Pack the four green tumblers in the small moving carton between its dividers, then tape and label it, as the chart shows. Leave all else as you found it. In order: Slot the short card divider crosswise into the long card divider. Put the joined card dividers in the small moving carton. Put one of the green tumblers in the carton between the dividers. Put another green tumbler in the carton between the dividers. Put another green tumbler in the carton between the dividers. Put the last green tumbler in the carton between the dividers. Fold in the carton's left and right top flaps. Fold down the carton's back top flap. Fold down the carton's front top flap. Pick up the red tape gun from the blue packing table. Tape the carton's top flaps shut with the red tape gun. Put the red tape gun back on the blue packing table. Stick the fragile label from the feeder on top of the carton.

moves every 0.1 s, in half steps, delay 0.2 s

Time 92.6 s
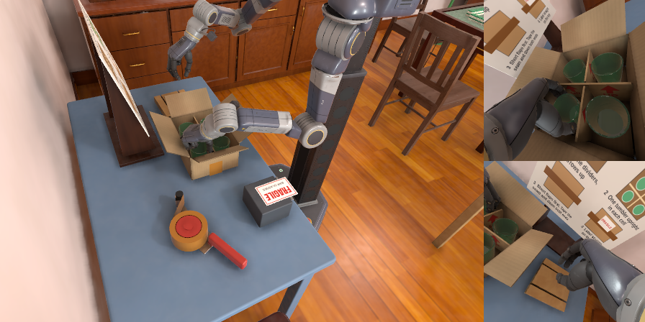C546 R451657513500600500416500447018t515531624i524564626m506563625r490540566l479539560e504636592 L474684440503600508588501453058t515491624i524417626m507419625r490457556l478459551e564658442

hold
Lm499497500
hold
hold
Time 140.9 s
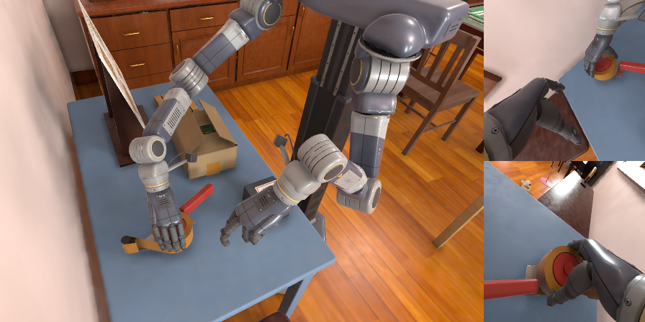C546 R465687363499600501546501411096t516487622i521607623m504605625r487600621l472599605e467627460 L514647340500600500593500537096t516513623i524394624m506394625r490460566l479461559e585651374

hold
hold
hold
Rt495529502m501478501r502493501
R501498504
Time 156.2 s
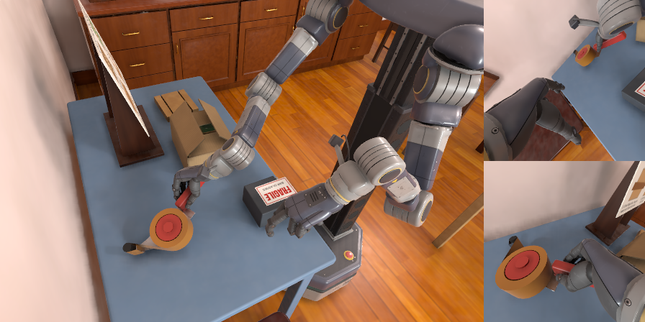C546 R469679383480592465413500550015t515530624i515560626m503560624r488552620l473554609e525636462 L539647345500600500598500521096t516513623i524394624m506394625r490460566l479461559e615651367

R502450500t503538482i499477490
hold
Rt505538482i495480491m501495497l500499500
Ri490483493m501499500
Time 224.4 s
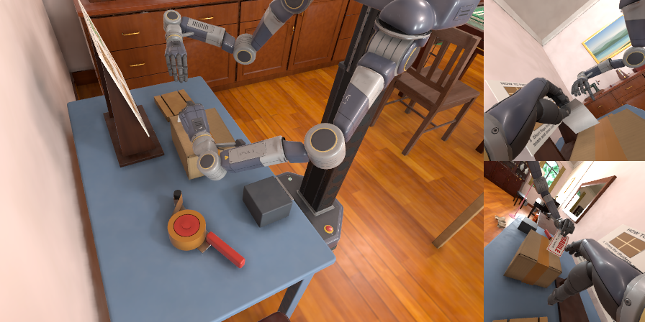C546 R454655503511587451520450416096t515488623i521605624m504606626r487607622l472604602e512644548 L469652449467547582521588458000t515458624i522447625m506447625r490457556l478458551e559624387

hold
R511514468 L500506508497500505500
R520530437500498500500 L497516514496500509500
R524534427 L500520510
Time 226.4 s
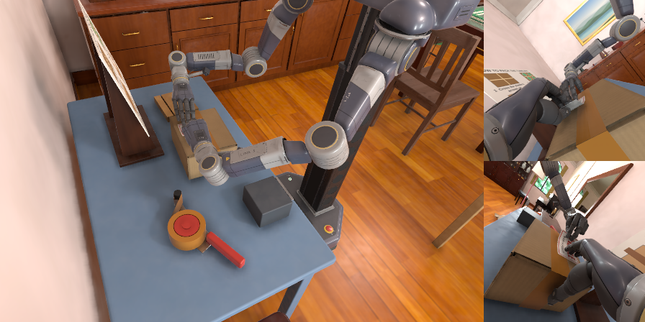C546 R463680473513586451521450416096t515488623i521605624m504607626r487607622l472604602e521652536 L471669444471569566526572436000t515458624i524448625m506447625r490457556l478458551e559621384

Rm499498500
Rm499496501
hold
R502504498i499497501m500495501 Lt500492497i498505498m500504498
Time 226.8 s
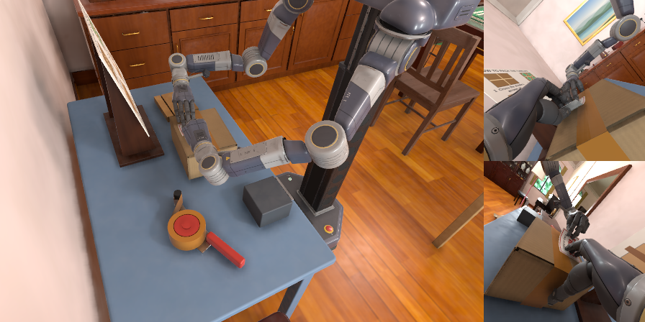C546 R463682473512586450521449417096t515488623i521608623m504610624r487607622l472604602e521651536 L471669444471569566526572436000t515458624i524448625m506447625r490457556l478458551e558621385

Rm500494501 Lt500497499i499502499m500501499
Ri500496501 Lt500501500i500499500m500499500
Rm499494502 Lt500502500i501498500m500498500
Rm499493502 Lt500503500i501497500m500497500
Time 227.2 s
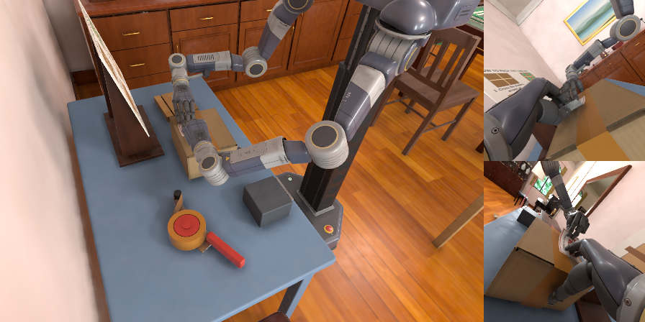C546 R463682473512586450521448417096t515488623i521607624m504609624r487607622l472604602e521652536 L471669444471569566526572436000t515459624i524447625m506446625r490457556l478458551e558621385

Lt500504500i500495500m500495500
Ri500496501 Lt501507500i500494500m500495500r500502503l501502503
Ri500494502m500493502 Lt501507500i499495500r500501503l501503505
Ri499493502 Lt501507500r500502507l501502506
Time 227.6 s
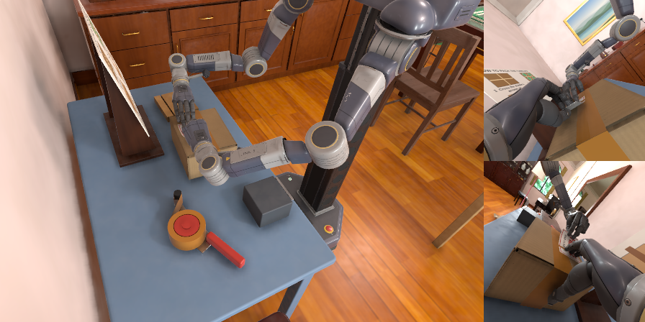C546 R463682473512586450521448417096t515488623i521606624m504608625r487607622l472604602e521652536 L472669444471569566526572436005t514463624i524443625m506442625r490457556l478458551e558621384

Ri499491503 Lr500500504
Ri499490503m500493502 Lt501503501m501499501r500500503l500500504
Ri500489503 Lr500500502l500500502
Ri500489503m500493501 L503498496r500500502l500500502
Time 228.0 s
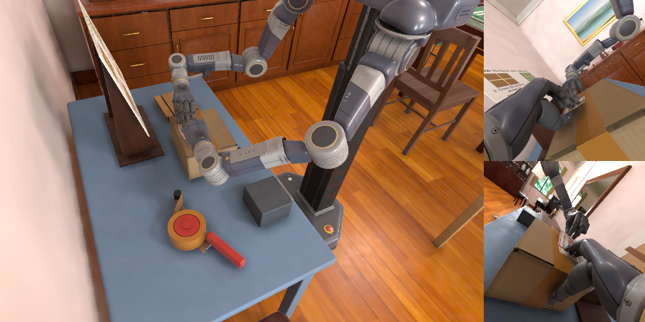C546 R463681473512586450521448417096t515488623i521605624m504607625r487607622l472604602e521651536 L471669444471569566526572436015t515470624i524439625m506440625r490459563l479461557e558621385

Ri500489503m500493501 L506498491t500499500
Ri499488503 L510498484r500501501
L511496476r500501501
L513492476t500498500
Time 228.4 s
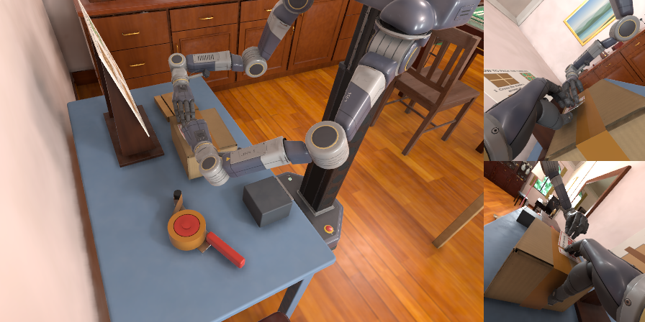C546 R463681473513585450521448417096t515488623i521604625m504606626r487607622l472604602e521651536 L472669443471569566526572436015t515469625i524439625m507439626r490459565l478461559e559621384

L510488480r500500501
Rm500494500 L508482483
Rm500495500 L507472485
L509468488
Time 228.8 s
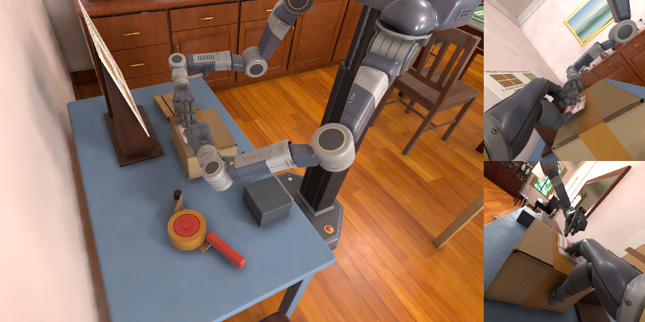C546 R463681473513585450521448417096t515488623i521603625m504605626r487607622l472604602e521651536 L474666437471569566526572436014t515468625i524439625m507439626r490460566l478461559e562619381

L506478493
hold
Rm500496501
hold
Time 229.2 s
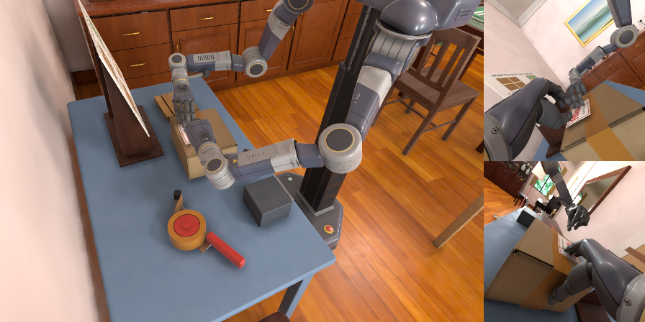C546 R463681473513585450521448417096t515488623i521603625m504605625r487607622l472604602e521651536 L475662435471569566526572436013t515467625i524439625m507439626r490459566l478461559e564617378

Ri500488502
Rm500496501
hold
Rm500497501 L500500502
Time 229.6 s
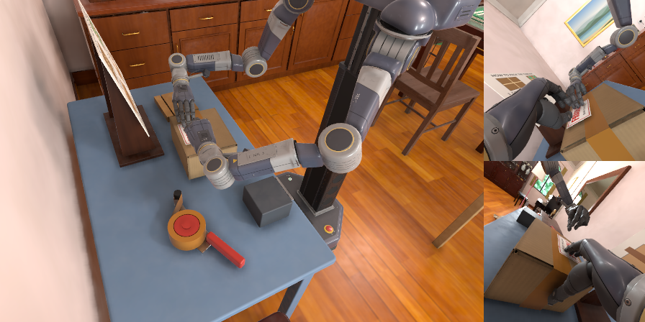C546 R463681473513585450521448417096t515488623i521603625m504605625r487607622l472604602e521651536 L475662435471569566526572436013t515467625i524439625m507439626r490459566l478461559e564617378

Ri500488503
hold
Ri500488503
hold
L497500505493498494500
L491502512480494488500
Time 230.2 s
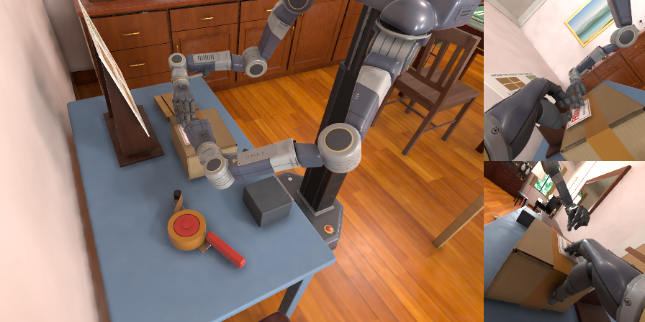C546 R463681473513586450521448417096t515488623i521603625m504606625r487607622l472604602e521651536 L475662436471569566526572436013t515467625i524439625m507439626r490459566l478461559e564617378

L488504516471492484500
Rm500497500 L486506516467492483500e474438488
L486506518467492483500e468432495
L486504518469490483500e465432503
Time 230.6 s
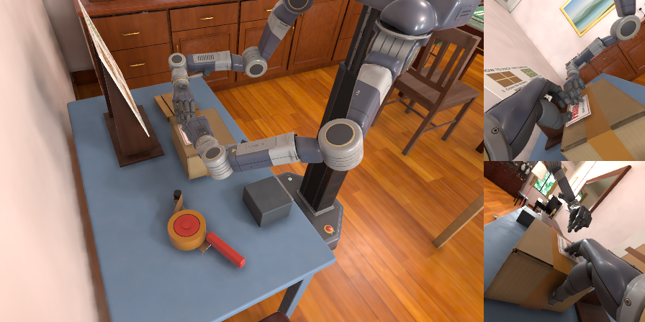C546 R463681473513586450521448417096t515488623i521603625m504606625r487607622l472604602e521652536 L473663437476581553535558427013t515467625i524439625m507439626r490459566l478461559e560607376

Ri499488503 L486506518469490483500
Rm500498501 L486508518469492483500
L484508517469492483500
L484508517469492483500
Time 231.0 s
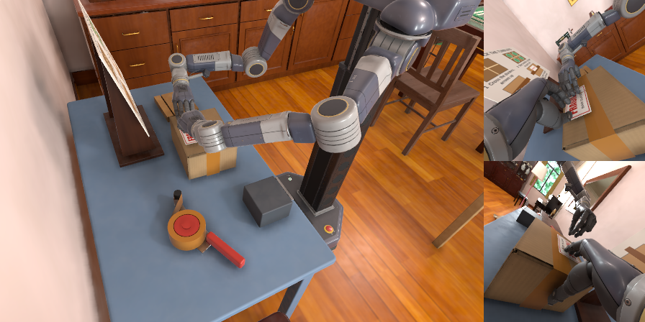C546 R463681473513586450521448417096t515488623i521603625m504606625r487607622l472604602e521652536 L470666440485594530547534418013t515467625i524439625m507439626r490459566l478461559e551592378

L486512518469492483500
L486520518471492484500
L488524516480494490500
L494524511
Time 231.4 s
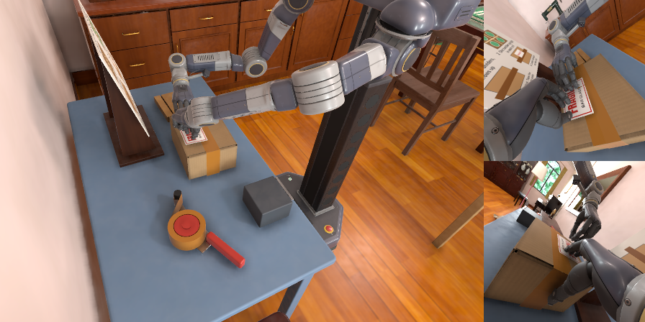C546 R463681473513586450521448417096t515488623i521603625m504606625r487607622l472604602e521652536 L468668443495599509554511416013t515467625i524439625m507439626r490459566l478461559e542581387

L499520506498498500500
L502512502
R499508504i499488502 L506508493
R496510511 L510508482
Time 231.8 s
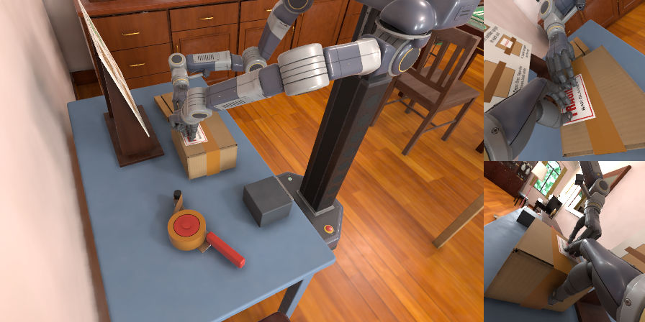C546 R463681473513586450521448417096t515488623i521603625m504606625r487607622l472604602e521652536 L466672445500600500557500418013t515468625i524439625m507440625r490459566l478461559e536579395

R492510517m500497500 L514508474m499499500
R492508519i500487503 L517506469
R492508519 L517506469t499503501
R492508519 L517506469
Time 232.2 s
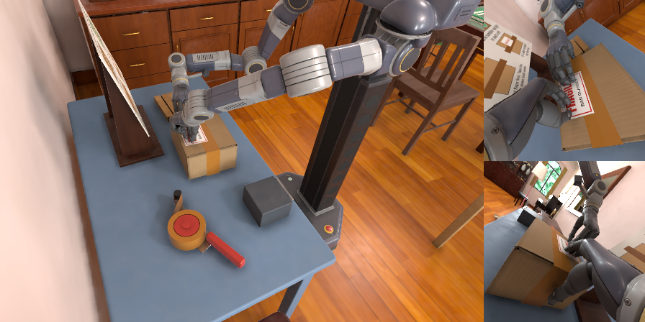C546 R462681475513586450521448417096t515488623i521604624m504608625r487607622l472604602e520651537 L467673442499600500557500418010t515465624i524439625m507439625r490459566l478461559e538579393

R495508515m500495501 L515500477t500502500
R498508510 L511486488t500503500m500501500
Rm500494501 L506478509
R499506506i498486503 L508482540t500500501
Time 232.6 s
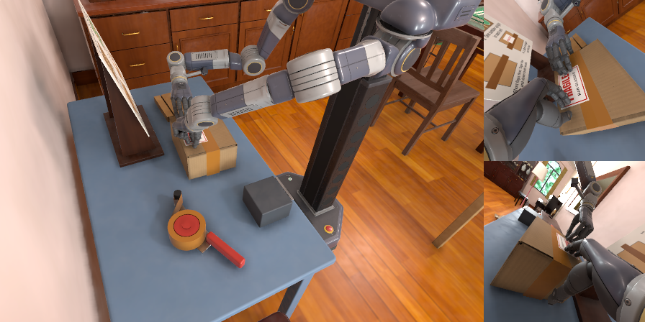C546 R461682477513586450521448417096t515488623i522605624m504608625r487607622l472604602e519651537 L470672436500600500557500418013t515467624i524439625m506438625r490459566l478461559e541577388

Rm499493501 L510492559t500499500
L511498564
L509502555
Ri499487503 L507508544
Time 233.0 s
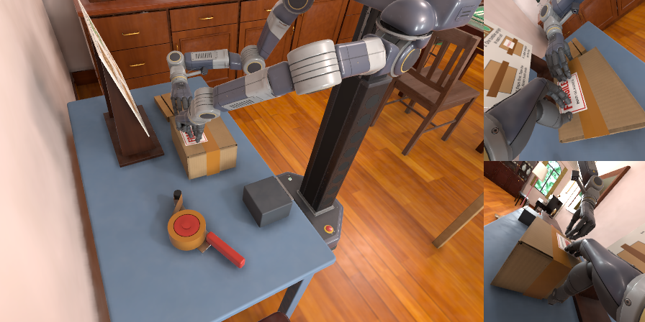C546 R461681478513586450522448417096t515488623i521605624m504607625r487607622l472604602e519651537 L471669443500600500557500418014t515468625i524439625m506439625r490459566l478461559e540574391

R499508504m500493502 L504516531
L500522518
L498518508
Lm501500500
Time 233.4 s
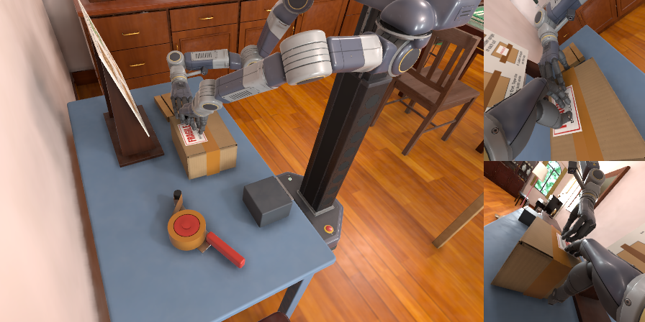C546 R461681478513586450522448417096t515488623i521604624m504607625r487607622l472604602e519651538 L472671453500600500557500418013t515467624i524439625m506439625r490459566l478461559e536573396

L506508493
Rm501493501 L510508480
L514506470
L518506465
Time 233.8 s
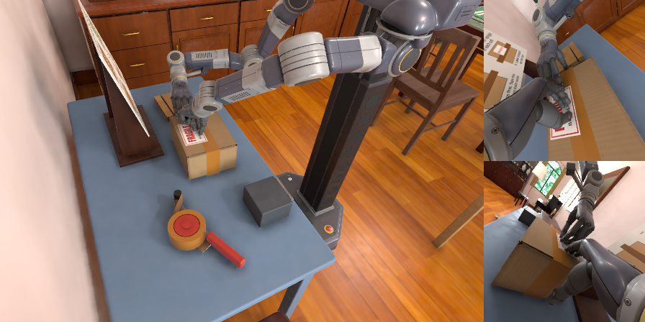C546 R461681478513586450521448417096t515488623i521604624m504607625r487607622l472604602e519651538 L473673453500600500557500418011t515466624i524439625m507439625r490459566l478461559e536574396

L518506463
L518506463t499503501m499500500
L518506463
L518506463t499504501i500501500
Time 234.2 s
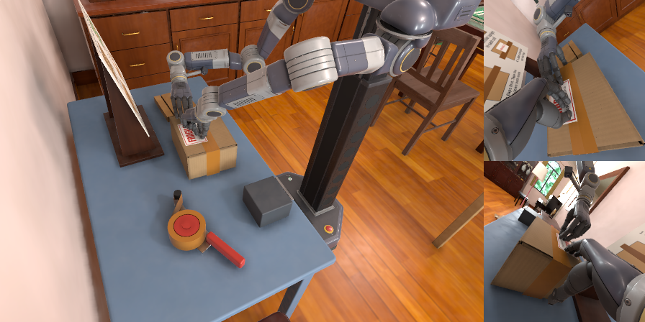C546 R461681478513586450521448417096t515488623i521604624m504607625r487607622l472604602e519651538 L475673447499600501557501418011t515465624i524439625m507439625r490459566l478461559e539574391

R499500504m500492501 L514498470
R499486504 L508484483i500502500
R499472506 L503468495
R501464506i500492502m500499500e494494509 L504462499t500499500i500500501m501500500
